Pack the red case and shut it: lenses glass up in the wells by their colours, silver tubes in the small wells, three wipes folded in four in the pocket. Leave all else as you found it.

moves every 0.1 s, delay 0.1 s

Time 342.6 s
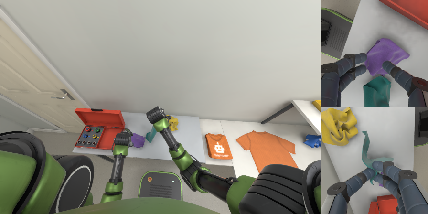C554 R495671338500600500484500401000t500492645i512505647m488503646e539652260 L444704316501600500471500596026t500522645i512479646m488479646e447651212

R482484499500501500500
R486488499
R491492498
R495495499
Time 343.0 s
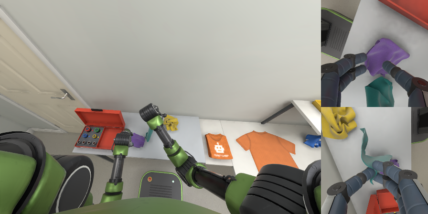C554 R489666338500600499483500401000t500492645i512505647m488503646e535650263 L444704316501600500471500596026t500522645i512479646m488479646e447651212

hold
R501499499
hold
hold
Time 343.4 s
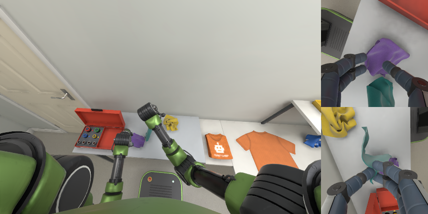C554 R488665338500600499483500401000t500492645i512505647m488503646e535650263 L444704316501600500471500596026t500522645i512479646m488479646e447651212

hold
hold
hold
hold
